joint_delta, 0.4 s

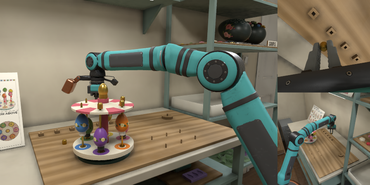R joints -41 26 66 0 88 -38, 707 562 87, 0 0 -100, -98 18 0, 15. Base. Camera -261 584 318, 96 -22 -16, -22 -98 1

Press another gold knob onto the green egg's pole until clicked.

R437432534500533885485 B500500500
